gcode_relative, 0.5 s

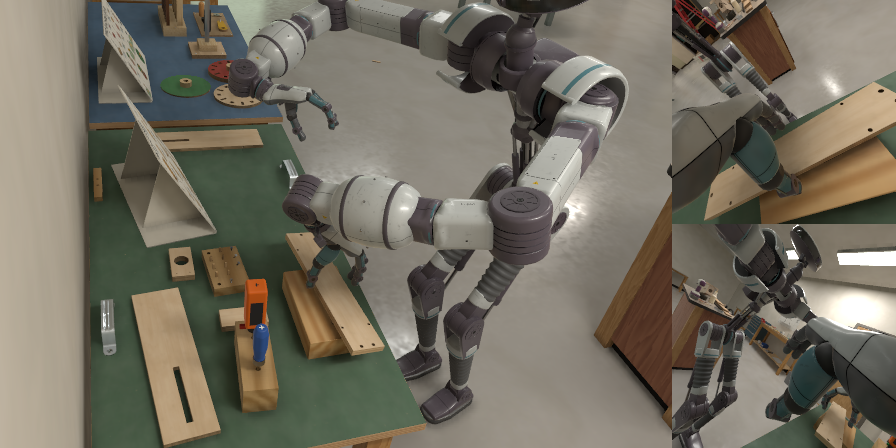R 454 -329 1035, -39 51 -77, -44 63 64, 96, tips 21 0 153, 29 117 155, 6 117 154. L 645 117 895, 12 -1 -99, 98 -13 12, 96, tips 21 0 153, 30 -116 155, 5 -116 155. Base. Camera 1322 1001 1888, -48 -64 -60, -85 51 13

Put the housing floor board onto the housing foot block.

T1 G91 G1 X0.0 Y0.0 Z0.0 A0.0 B0.0 C0.0 S96.8
T2 G91 G1 X-0.5 Y-0.1 Z-11.6 A0.0 B0.0 C0.0 S95.3
T2 M100 (thumb) 0.0 -1.0 0.0
T2 M100 (middle) 0.0 1.1 0.0
